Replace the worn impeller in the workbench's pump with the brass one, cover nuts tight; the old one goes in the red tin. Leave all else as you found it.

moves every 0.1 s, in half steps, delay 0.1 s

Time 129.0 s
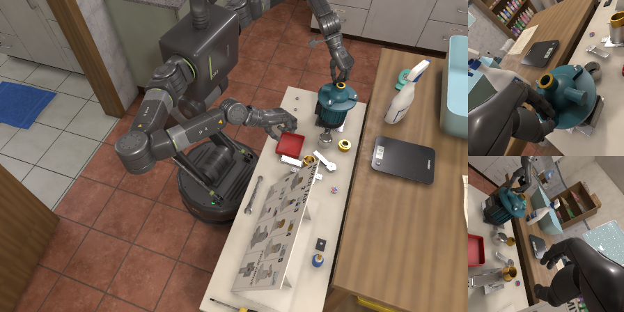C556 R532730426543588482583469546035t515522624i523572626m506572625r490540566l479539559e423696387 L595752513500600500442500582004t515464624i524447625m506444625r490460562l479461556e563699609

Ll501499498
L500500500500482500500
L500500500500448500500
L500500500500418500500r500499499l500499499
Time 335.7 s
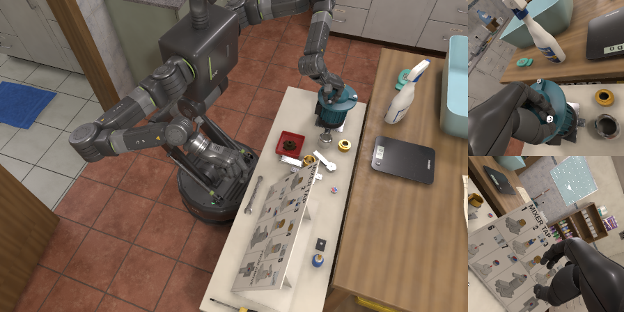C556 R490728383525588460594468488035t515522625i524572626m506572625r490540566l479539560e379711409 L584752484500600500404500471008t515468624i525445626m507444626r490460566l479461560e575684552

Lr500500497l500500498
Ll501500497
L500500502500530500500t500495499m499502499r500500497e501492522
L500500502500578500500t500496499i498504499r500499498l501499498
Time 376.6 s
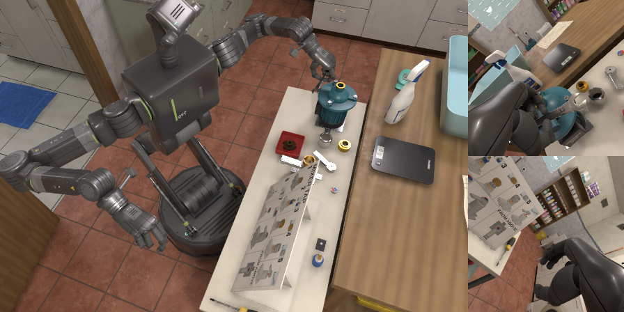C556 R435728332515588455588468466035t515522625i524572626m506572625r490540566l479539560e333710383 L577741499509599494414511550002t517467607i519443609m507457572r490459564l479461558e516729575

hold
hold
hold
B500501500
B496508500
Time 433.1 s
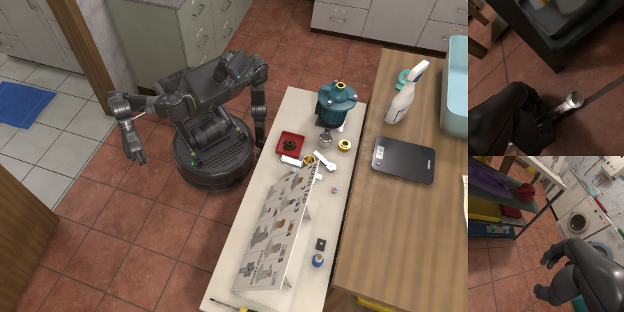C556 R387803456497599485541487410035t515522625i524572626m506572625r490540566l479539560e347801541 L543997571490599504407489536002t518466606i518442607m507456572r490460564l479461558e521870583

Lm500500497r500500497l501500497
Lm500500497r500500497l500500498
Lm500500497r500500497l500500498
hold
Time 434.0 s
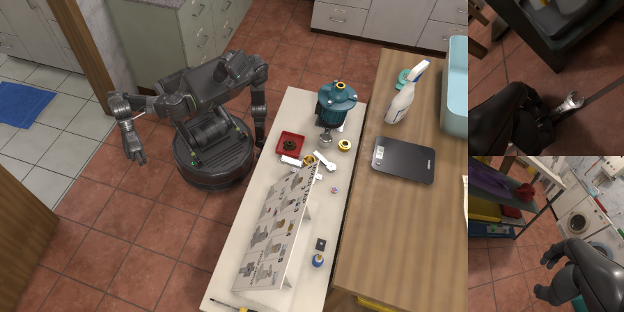C556 R387803456497599485541487410035t515522625i524572626m506572625r490540566l479539560e347801541 L544996571490599504407489536002t518467607i518442608m507456565r490459557l479460552e521870583

Le507498517
L500496500m500499499r500499499l500499499
L502494500
L500490500
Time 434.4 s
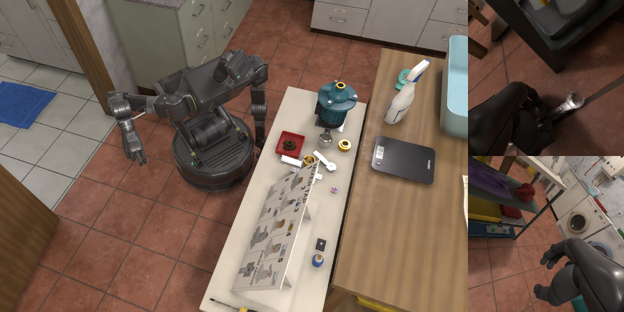C556 R387803456497599485541487410035t515522625i524572626m506572625r490540566l479539560e347801541 L543996571490599504407489536003t518467607i518443608m507455563r490458557l478459551e522869585

L500488500
L500486500
L500484500
L502482502
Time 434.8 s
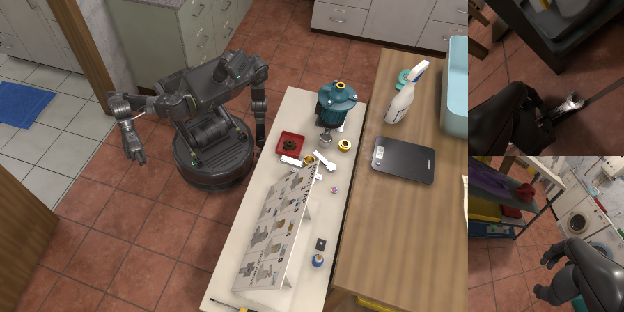C556 R387803456497599485541487410035t515522625i524572626m506572625r490540566l479539560e347801541 L543994571490599504407489536003t517467607i518443608m507455563r490458556l478458551e522868593

L502482500
hold
hold
L500498500
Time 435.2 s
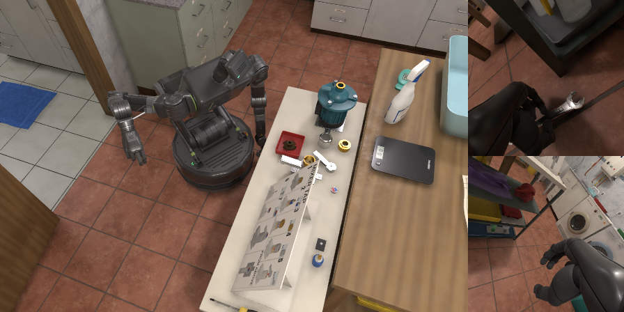C556 R387803456497599485541487410035t515522625i524572626m506572625r490540566l479539560e347801541 L544992571490599504407489536003t517467607i518443608m507455563r490458556l478458551e522867599

hold
hold
hold
L500484500
L500468500
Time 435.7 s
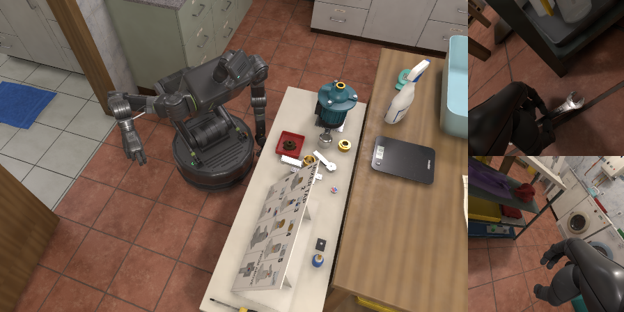C556 R387803456497599485541487410035t515522625i524572626m506572625r490540566l479539560e347801541 L544991571490599504407489536003t517467607i518443608m507455563r490458556l478458551e522867599

L500458502500500498500
L500456500e501478555
L500456500
L500456500498500500500
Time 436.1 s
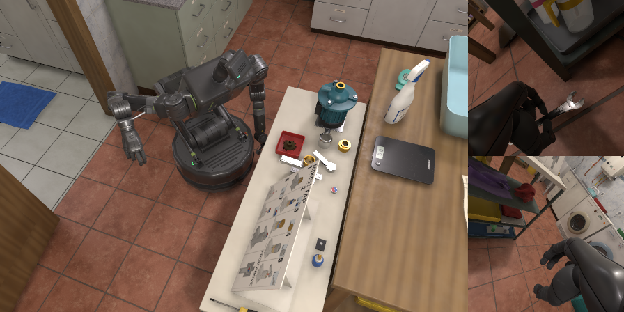C556 R387803457497599485541487410035t515522625i524572626m506572625r490540566l479539560e347801541 L544984571490599504407490536003t517467607i518443608m507455563r490458556l478458551e520863609

L500458500
L502458500
L500458500
L500458502500500498500
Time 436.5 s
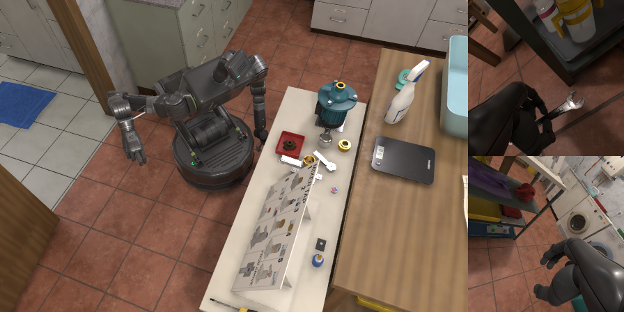C556 R387803457497599485541487410035t515522625i524572626m506572625r490540566l479539560e347801541 L544976571491599504407490536003t517467607i518443608m507455563r490458556l478458551e521859617

L500458502
L500456502498500498500
L501454504
L500450502498500498500e513474534
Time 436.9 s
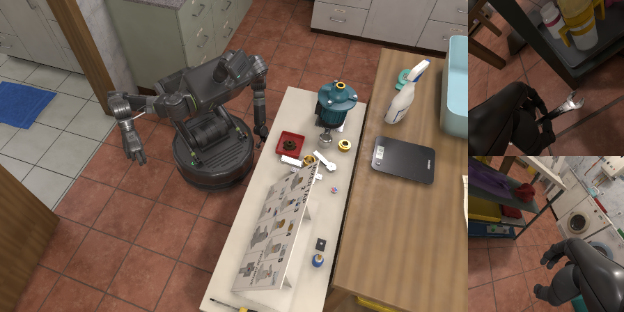C556 R387803457497599485541487410035t515522625i524572626m506572625r490540566l479539560e347801541 L544968571492600503407491536003t517467607i518443608m507455563r490458556l478458551e522855624

L501444504e515470535
L497438506498500498500e514466539
L499434508498500498500
L498432510499500496500
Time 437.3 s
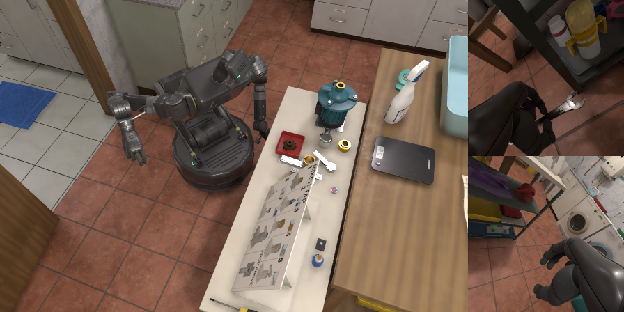C556 R387803457497599485541487410035t515522625i524572626m506572625r490540566l479539560e347801541 L543957572493600503407493536003t517467607i518443608m507455563r490458556l478458551e524849631

L499432508
L498432510499500496500
L499432508e513458532
L498434510498500498500e515458531
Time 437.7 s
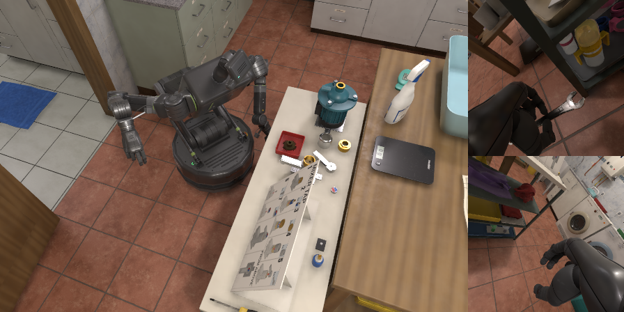C556 R387803457497599485541487410035t515522625i524572626m506572625r490540566l479539560e347801541 L543945574496600502407495536003t517467607i518443608m507455563r490458556l478458551e525842638

L501432508499500496500e516458529
L498432510499500496500e512458528
L499432508497500495500
L499438508
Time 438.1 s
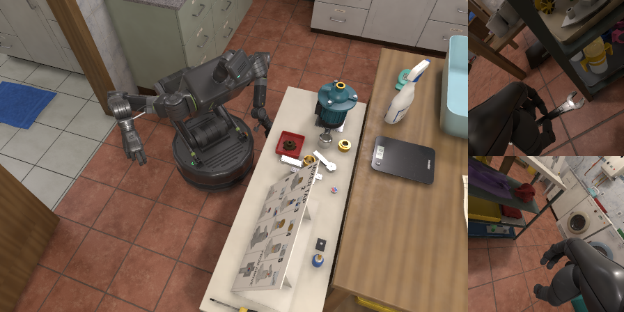C556 R387803457497599485541487410035t515522625i524572626m506572625r490540566l479539560e347801541 L543932575498600501407498536003t517467607i518443608m507455563r490458556l478458551e528834644

L499446508498500498500
L499454506
L499472504500500498500
hold
